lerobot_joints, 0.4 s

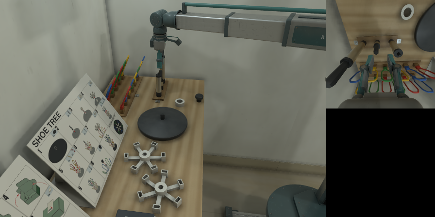R joints 24 86 198 204 0 -86 -24, 837 -345 171, 0 1 -100, 0 100 1, 36. Torso joints 705. Base. Camera 652 834 749, 12 -80 -59, -99 -14 -1
{"j1.pos": 23.7, "j2.pos": 85.6, "j3.pos": 197.9, "j4.pos": 204.2, "j5.pos": 0.3, "j6.pos": -85.8, "j7.pos": -23.8, "grip.pos": 38, "t1.pos": 705.2, "forward.pos": 0.0, "left.pos": 0.0, "turn_left.pos": 0.0}

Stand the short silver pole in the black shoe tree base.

{"j1.pos": 24.7, "j2.pos": 84.4, "j3.pos": 202.8, "j4.pos": 209.0, "j5.pos": 0.1, "j6.pos": -84.4, "j7.pos": -24.7, "grip.pos": 38, "t1.pos": 705.2, "forward.pos": 0.0, "left.pos": -0.1, "turn_left.pos": 0.0}
